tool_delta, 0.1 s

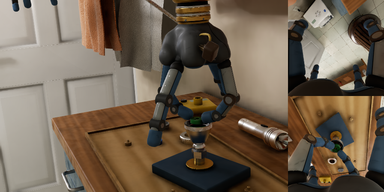R 83 234 685, 0 100 0, -77 0 63, 20, tips 0 -19 164, 132 0 168, 0 20 163, -134 0 167. L -406 7 1303, 7 100 -2, 46 -5 -89, 195, tips 0 110 179, 110 0 179, 0 -110 179, -110 0 179. Camera 355, -2 26 97, 100 7 0

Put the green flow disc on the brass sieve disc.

R500500506500500500485t500503498i500500500m500495497r496500497 L499500500500500500500
